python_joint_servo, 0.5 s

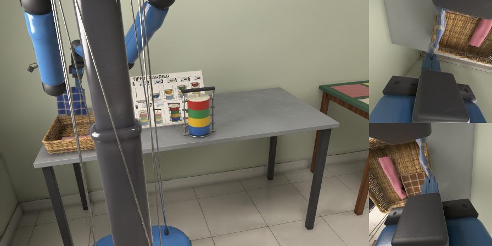R joints -44 36 67 0 -86 -45, 528 222 253, 21 20 -96, 98 -3 21, 2. L joints 18 14 103 7 -105 -107, 532 335 254, 22 -6 -97, -97 2 -22, 5. Torso joints 840. Base. Camera -1097 -84 715, 90 -15 -42, -18 -98 -4
right.servo_j([-0.776, 0.627, 1.168, -0.006, -1.498, -0.791])
right.gripper.move(0.002)
left.servo_j([0.315, 0.243, 1.795, 0.126, -1.841, -1.869])
left.gripper.move(0.005)
torso.move(0.840)
base.move(0.000, 0.000, 0.000)

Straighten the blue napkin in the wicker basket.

right.gripper.move(0.000)
left.gripper.move(0.006)
